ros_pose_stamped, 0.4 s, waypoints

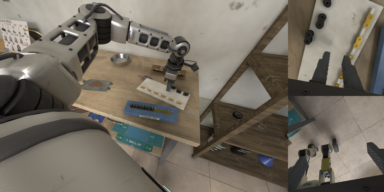R 373 -279 236, 0 0 -100, 0 -100 0, 110. L 496 192 61, 0 0 -100, -97 -23 0, 24. Base. Head 39 48. Camera 102 49 428, 53 42 -74, 62 -78 0
right_pose: {position: {x: 0.3726, y: -0.2794, z: 0.2355}, orientation: {x: 1.000, y: 0.000, z: 0.000, w: 0.000}}
right_gripper: {position: 0.1100}
left_pose: {position: {x: 0.4959, y: 0.1925, z: 0.0606}, orientation: {x: -0.783, y: 0.622, z: 0.002, w: 0.001}}
left_gripper: {position: 0.0236}
base: {forward: 0.0000, left: 0.0000, turn_left: 0.000}
head: {pan: 0.674, tilt: 0.832}

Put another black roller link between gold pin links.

right_pose: {position: {x: 0.3726, y: -0.2793, z: 0.2354}, orientation: {x: 1.000, y: 0.000, z: 0.000, w: 0.000}}
left_pose: {position: {x: 0.5591, y: 0.1898, z: 0.0369}, orientation: {x: -0.745, y: 0.667, z: 0.000, w: 0.001}}
base: {forward: -0.0002, left: 0.0000, turn_left: 0.000}
